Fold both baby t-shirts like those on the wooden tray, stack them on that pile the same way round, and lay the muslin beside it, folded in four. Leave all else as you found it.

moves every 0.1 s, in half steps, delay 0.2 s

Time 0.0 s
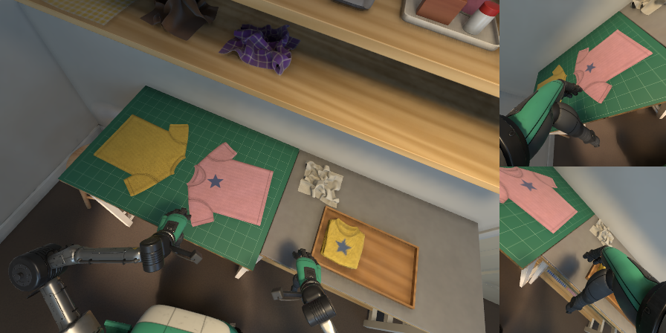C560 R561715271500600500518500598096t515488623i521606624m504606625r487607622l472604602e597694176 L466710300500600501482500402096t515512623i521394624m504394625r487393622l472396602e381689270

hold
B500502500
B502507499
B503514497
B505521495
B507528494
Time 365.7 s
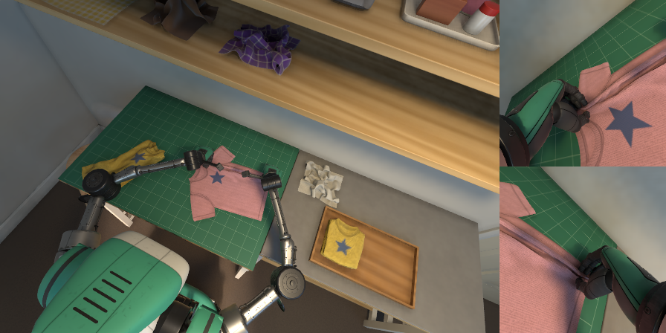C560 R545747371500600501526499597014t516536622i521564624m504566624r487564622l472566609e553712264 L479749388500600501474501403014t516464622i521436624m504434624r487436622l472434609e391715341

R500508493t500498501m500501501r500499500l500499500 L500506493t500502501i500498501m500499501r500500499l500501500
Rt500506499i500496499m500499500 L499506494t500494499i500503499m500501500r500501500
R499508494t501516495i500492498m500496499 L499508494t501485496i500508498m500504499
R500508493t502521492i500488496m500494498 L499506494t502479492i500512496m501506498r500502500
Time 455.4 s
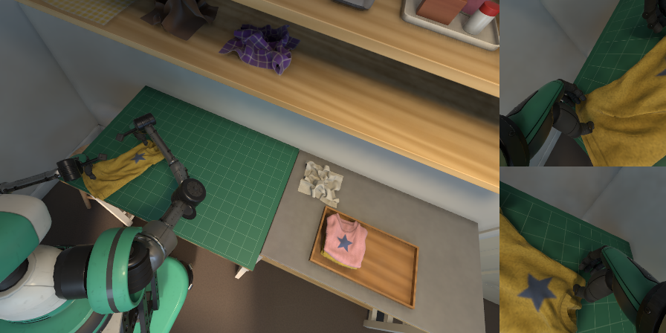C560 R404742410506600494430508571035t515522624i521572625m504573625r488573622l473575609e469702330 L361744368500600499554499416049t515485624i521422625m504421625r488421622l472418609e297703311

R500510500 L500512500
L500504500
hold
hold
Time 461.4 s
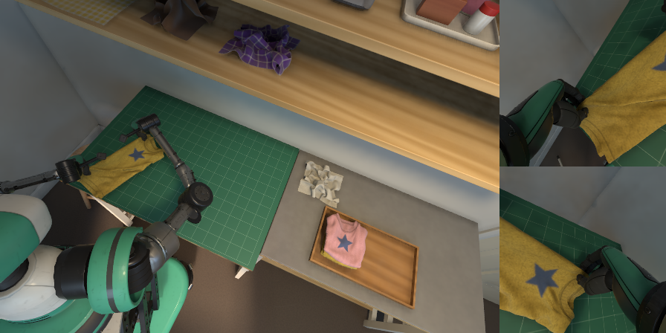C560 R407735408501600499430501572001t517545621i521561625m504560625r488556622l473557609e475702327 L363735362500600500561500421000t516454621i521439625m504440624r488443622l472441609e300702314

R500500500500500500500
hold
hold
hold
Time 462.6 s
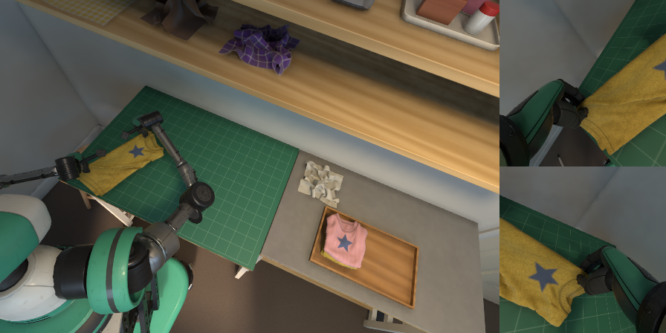C560 R409730410498600501430498571001t517545621i521561625m504560625r488555622l473557609e477701326 L365730363499600501562501422000t516454621i521439625m504440624r488444622l472441609e300694318

R510470507502500504500 L507470504502498501500e507462514
R510468507502500504500 L508468505e508462513
R510468507505500503500 L508466505502498501500e508462513
R510464507505500503500 L508464505e510460511
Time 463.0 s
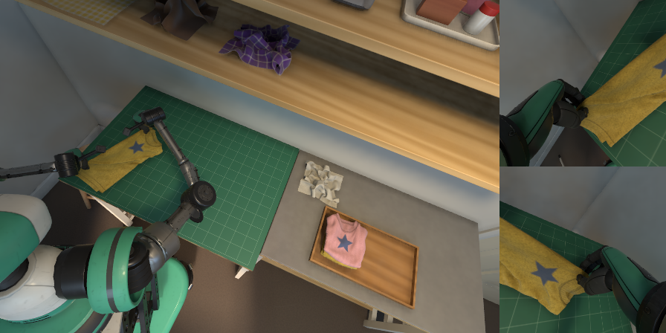C560 R411724411496600504430495571001t517545621i521561625m504560625r488555622l473557609e478699327 L366724364498600502563502422000t516454621i521439625m504440624r488444622l472441609e301686321

R509464508502500504500 L507464507502498501500e508462510
R506462509502498504500 L506462509502498501500e509462508
R505464508502498504500 L505464508e509464508
R506460509505500503500 L505460508502498501500e510462507
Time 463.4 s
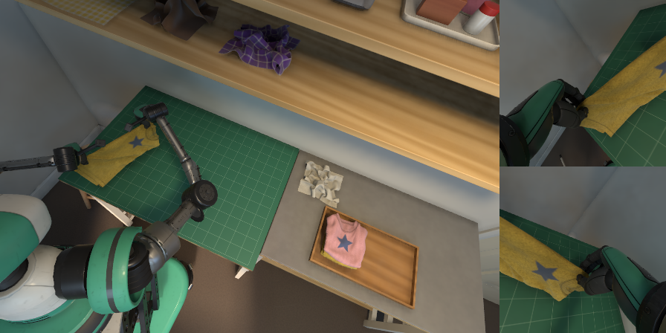C560 R413716413494600506430491571001t517545621i521561625m504560625r488556622l473557609e479697327 L368717365498600503564504423000t516454621i521439625m504440624r488444622l472441609e303678323

R506462509505500503500 L506462509e513464506
R505460510505500503500 L505460510502498501500e509462504
R502462511502500504500 L503462509e506460502
R502460511502500504500 L501460510502498501500e507454500
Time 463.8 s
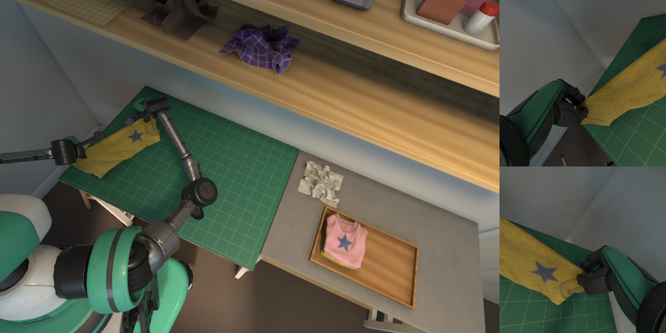C560 R414708415491599509429487570001t517545621i521561625m504560625r488556622l473557609e479695328 L369709367497600504565505424000t516454621i521439625m504440624r488444622l472441609e305670324

R502460511503500502500 L500460512e507450497
R502460511505498503500 L500462512502498501500e508448495
R501462513504498505500 L501462510502498501500e509448494
R500464512502500504500 L501462510e507454493
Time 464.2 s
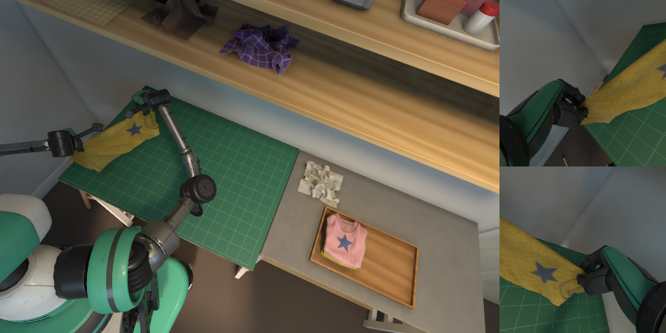C560 R415700417489599511430484569001t517545621i521561625m504560625r488556622l473557609e478691330 L370701370496600505566506425000t516454621i521439625m504440624r488444622l472441609e307661324

R500464512503500502500 L500462512502498501500e508452491
R500464512503500502500 L497466512e508454488
R500464512503500502500 L496466509502498501500e506456487
R497468512503500502500 L496468509e507456485
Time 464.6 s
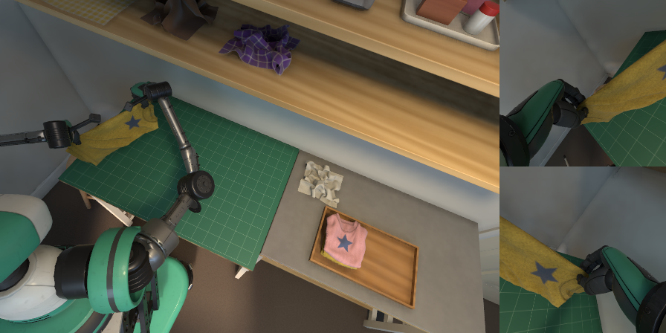C560 R415693420486598513429481568001t517545621i521561625m504560625r488556622l473557609e476688333 L370693372495600506566508426000t516454621i521439625m504440624r488444622l472441609e308651323

R495470511503500502500 L496468509502500501500e509460487
R495470511503500502500 L495470511502498501500e507462485
R498470511502500504500 L496472509e507466485
R496472509502500504500 L495474508e506472487
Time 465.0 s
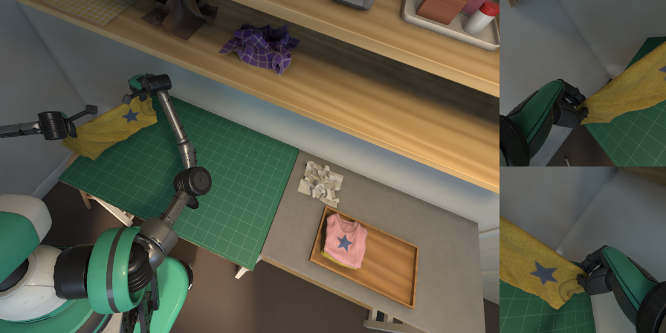C560 R414686422484598515430478568001t517545621i521561625m504560625r488556622l473557609e473685334 L369687375494600506567509426000t516454621i521439625m504440624r488444622l472441609e310641320

R496478509503500502500 L495476508e507478490
R496476509 L496476509502498501500e507478490
R497482508502500501500 L496480507
R497482505 L497482505
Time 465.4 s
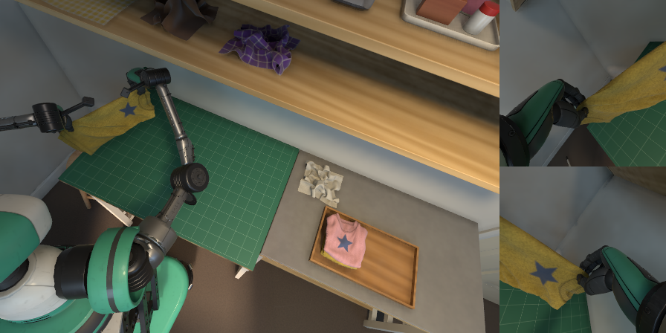C560 R413680424482597517430475567001t517545621i521561625m504560625r488556622l473557609e471682336 L368681377494600507568509427000t516454621i521439625m504440624r488444622l472441609e311635317

R498488503 L498490503
L499496502
hold
hold
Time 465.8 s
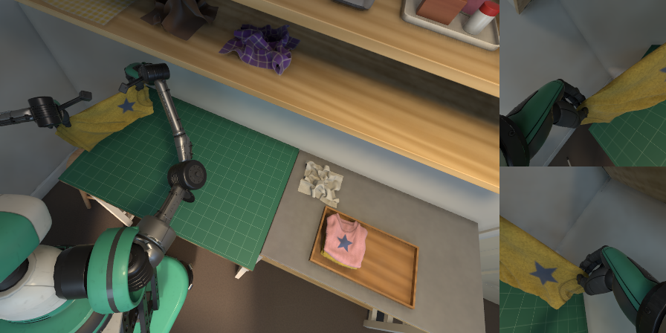C560 R413677426482597518430475567001t517545621i521561625m504560625r488556622l473557609e469679337 L367678378493600507568510427000t516454621i521439625m504440624r488444622l472441609e312633317

hold
hold
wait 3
R503500492 L508498498
R510512478502500501500 L522510493502500501500e517496504
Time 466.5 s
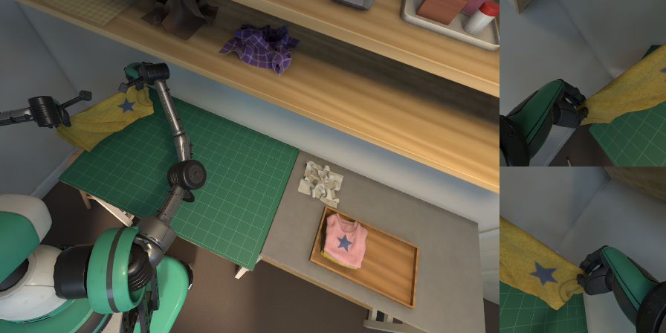C560 R413677426482597518430475567001t517545621i521561625m504560625r488556622l473557609e469679337 L367678379493600507568510427000t516454621i521439625m504440624r488444622l472441609e312633317

R544570447 L554570461e537496510
R567610429 L571610439e547508519
R519528481 L521526485e513496502
R458426539 L459424540
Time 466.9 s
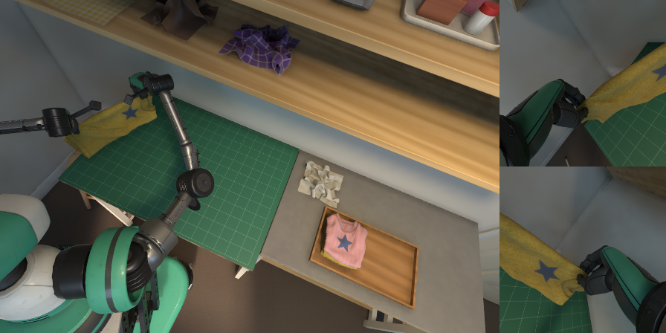C560 R418686419482597519430474567001t517545621i521561625m504560625r488556622l473557609e476685333 L375688373493599508568511427000t516454621i521439625m504440624r488444622l472441609e316633318

R475472513 L477472514
R527570458 L529574459
R518524488 L519524486e508506505
R472424539 L472422539e478476479
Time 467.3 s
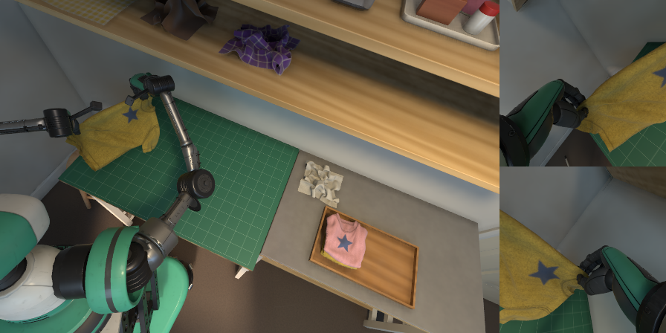C560 R417686418482597518430475567001t517545621i521561625m504560625r488555622l473557609e477686332 L374688374494600508568510427000t516454621i521439625m504440624r488444622l472441609e317632317

R485472512 L485472512e491490492
R530572457 L528578456e526520519
R527546477 L522546469
R488448530 L480446520
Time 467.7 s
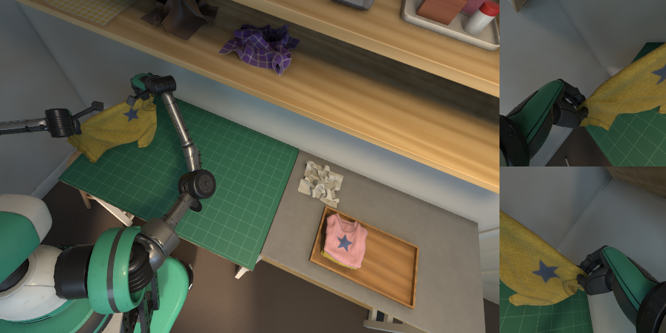C560 R418686418482597518430474567000t517545621i521561625m504560625r488555622l473557609e477686332 L375688373493599508568510427000t516454621i521439625m504440624r488444622l472441609e317631317

R457416548 L451416539
R456442538 L449444531
R471468526 L465468520
R487482516 L484482514
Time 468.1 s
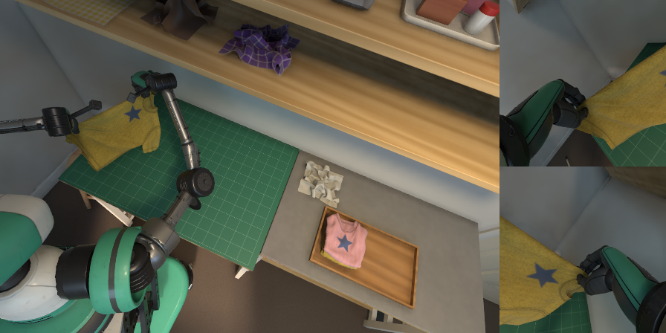C560 R416680422481597518430474567000t517545621i521561625m504560625r488555622l473557609e475685334 L371681376493599508568511427000t516454621i521439625m504440624r488444622l472441609e315631317

R500492507 L497492505
hold
hold
R497500501500500500500
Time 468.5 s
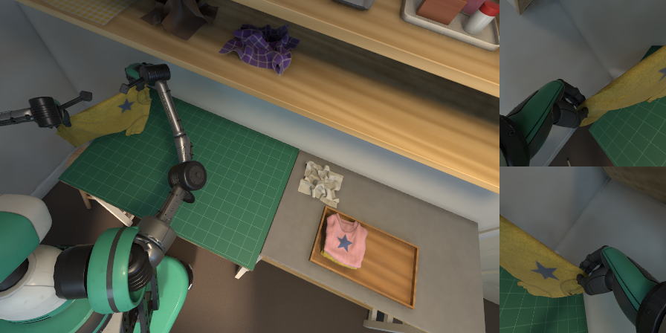C560 R413677425481597518430474567000t517545621i521561625m504560625r488555622l473557609e469680337 L368678378493599508568511427000t516454621i521439625m504440624r488444622l472441609e313631315

hold
hold
hold
hold
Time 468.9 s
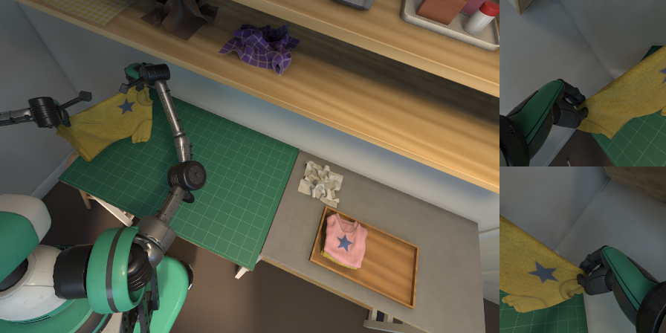C560 R413677426481597518430474567000t517545621i521561625m504560625r488555622l473557609e469680337 L367678378493599508568511427000t516454621i521439625m504440624r488444622l472441609e313631315

hold
hold
hold
hold
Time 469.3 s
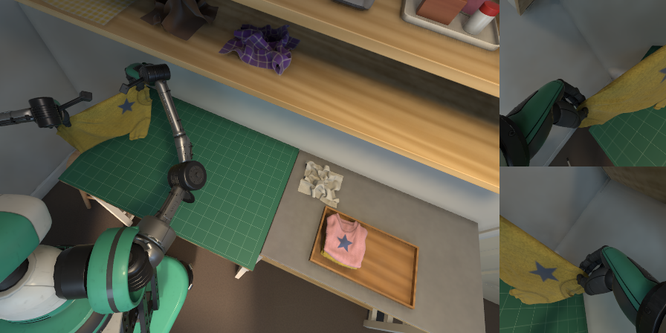C560 R413677426481597518430474567000t517545621i521561625m504560625r488555622l473557609e469680337 L368678378493599508568511427000t516454621i521439625m504440624r488444622l472441609e313631315

hold
hold
hold
hold
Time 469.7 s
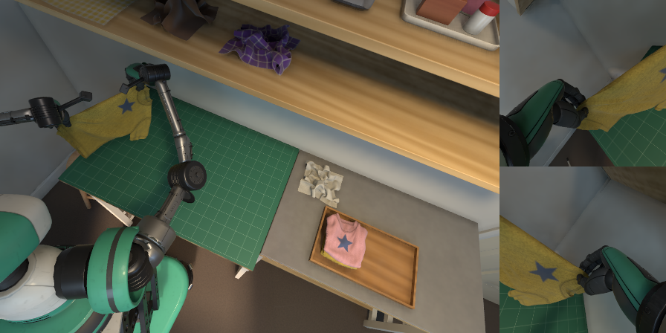C560 R413677426481597518430474567000t517545621i521561625m504560625r488555622l473557609e469680337 L368678378493599508568511427000t516454621i521439625m504440624r488444622l472441609e313631315

hold
hold
hold
hold
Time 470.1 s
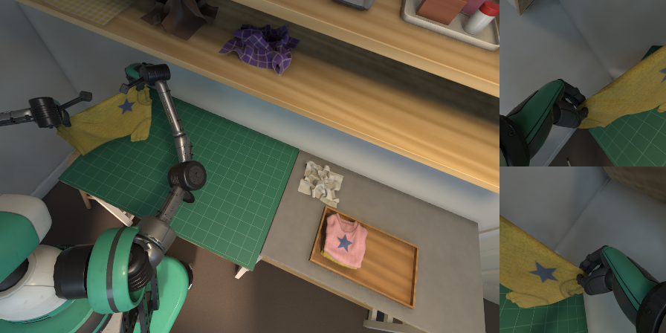C560 R413677426481597518430474567000t517545621i521561625m504560625r488555622l473557609e469680337 L368678378493599508568511427000t516454621i521439625m504440624r488444622l472441609e313631315

hold
hold
hold
hold
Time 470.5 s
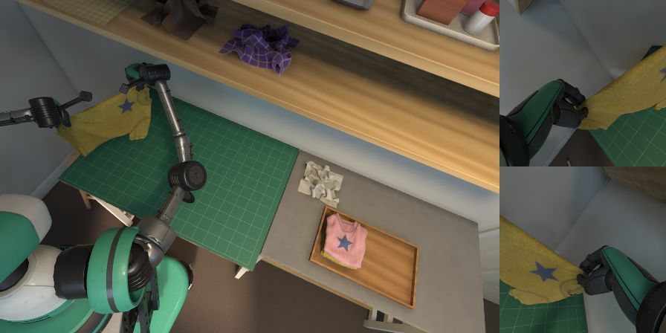C560 R413677426481597518430474567000t517545621i521561625m504560625r488555622l473557609e469680337 L368678378493599508568511427000t516454621i521439625m504440624r488444622l472441609e313631315

hold
hold
hold
hold
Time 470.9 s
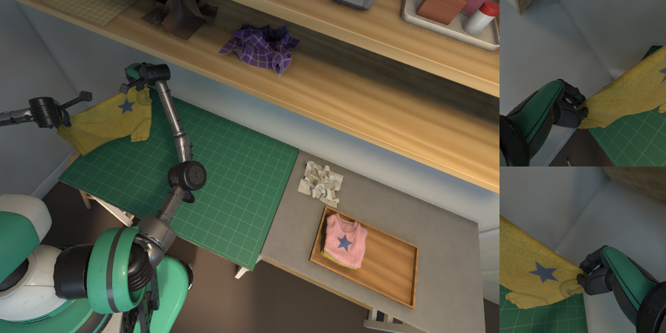C560 R413677426481597518430474567000t517545621i521561625m504560625r488555622l473557609e469680337 L368678378493599508568511427000t516454621i521439625m504440624r488444622l472441609e313631315

hold
hold
hold
hold
